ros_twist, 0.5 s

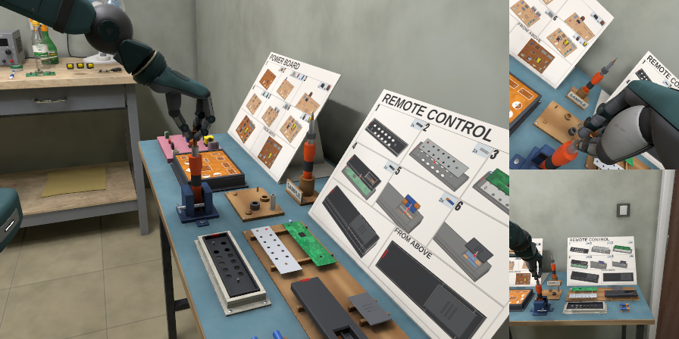R 508 177 182, 8 7 -99, 95 28 10, 0, tips 16 39 124, 24 52 126, 6 53 125. Base. Camera 614 -568 431, 2 92 -40, 100 -1 2

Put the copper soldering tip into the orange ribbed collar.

twist: {linear: {x: 0.000, y: 0.000, z: 0.000}, angular: {x: 0.00, y: 0.00, z: 0.00}}
gripper: {position: 0.019}
thumb: {thumb_x: -0.002, thumb_y: -0.026, thumb_z: 0.003}
index: {index_x: 0.001, index_y: 0.026, index_z: 0.002}
middle: {middle_x: 0.001, middle_y: 0.024, middle_z: 0.002}
cmd_vel: {linear: {x: 0.000, y: 0.000}, angular: {z: 0.000}}
